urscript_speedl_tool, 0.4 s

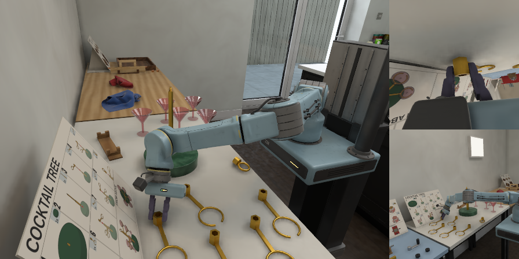R -94 501 511, -8 83 -55, 99 0 -14, 25. Camera 524, 1 43 90, 100 -3 0

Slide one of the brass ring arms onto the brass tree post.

speedl(in_tool([-0.003, 0.000, -0.004, 0.00, 0.00, 0.00]), a=5)
rq_move(255)
